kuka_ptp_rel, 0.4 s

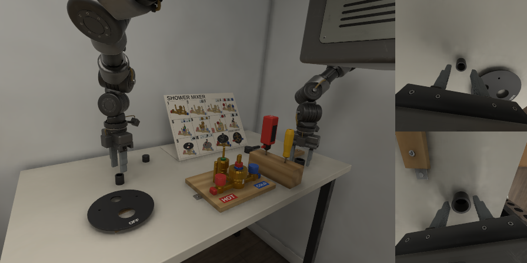R joints 69 45 -123 105 -46 -26 39, 362 -330 26, -1 0 -100, -96 -27 1, 55. L joints 77 26 -124 56 -50 11 -127, 595 355 65, 0 0 -100, -96 -27 0, 46. Torso joints 919. Base. Camera -74 506 386, 79 -54 -29, -56 -83 4

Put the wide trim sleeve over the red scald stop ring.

R: PTP_REL {A1 -0.03, A2 -0.04, A3 0.02, A4 -0.12, A5 0.04, A6 0.08, A7 -0.08}
R: GRIP(39.2)
